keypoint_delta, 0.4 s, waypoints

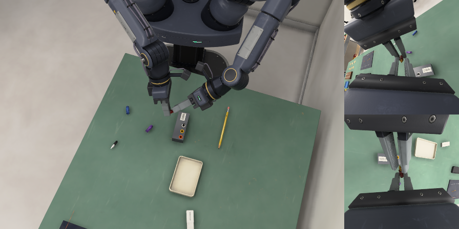R -3 1279 704, 17 91 -38, -10 -37 -92, 11. L 31 1266 707, -80 58 -16, 34 65 67, 16. Camera 2250, 1 88 47, 100 -1 0

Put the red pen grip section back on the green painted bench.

R500500500499496490501504510 L499500501511506469492497529
